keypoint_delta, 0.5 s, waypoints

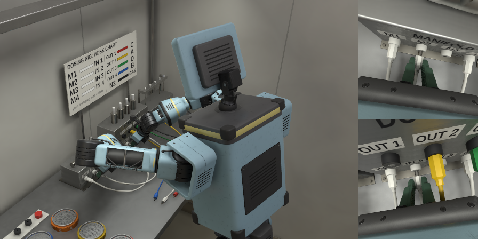R -189 1165 1674, -42 86 30, 45 -8 89, 15. L -317 1170 1434, -43 87 24, 47 0 88, 15. Base. Camera 1218, 2 51 86, 100 -4 0

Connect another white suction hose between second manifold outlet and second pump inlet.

R491500504507499516494501489 L471500516493499487507499513 B500500500
